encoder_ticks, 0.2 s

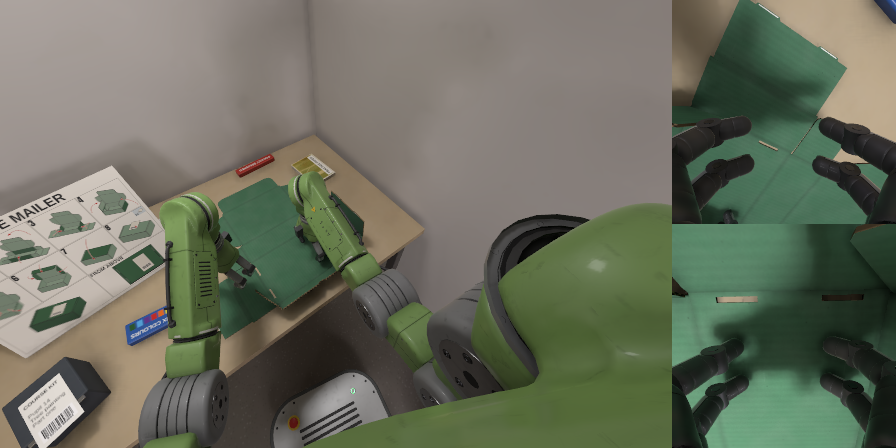R joints -7 -9 68 42 136 125 -51, 515 -145 14, 0 0 -100, -97 -24 0, 67, tips 18 -42 143, 18 41 143, -18 41 143, -18 -41 143. L joints -15 -14 69 60 115 151 -6, 480 99 89, 4 2 -100, 73 68 4, 53, tips 18 35 136, 18 -34 134, -18 -33 134, -18 33 134. Torso joints 683. Base. Camera 92 -30 721, 54 -24 -81, -41 -91 0
1972,1942,2818,2522,3600,3468,1466,67,18,-42,143,18,41,143,-18,41,143,-18,-41,143,1879,1887,2836,2735,3360,3769,1983,53,18,35,136,18,-34,134,-18,-33,134,-18,33,134,683,0,0,2048

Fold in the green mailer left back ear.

1971,1941,2788,2531,3619,3433,1493,52,18,-41,142,18,35,144,-18,37,144,-18,-48,145,1902,1970,2773,2702,3382,3766,2164,50,19,34,134,18,-32,130,-18,-32,130,-18,32,131,681,0,0,2048
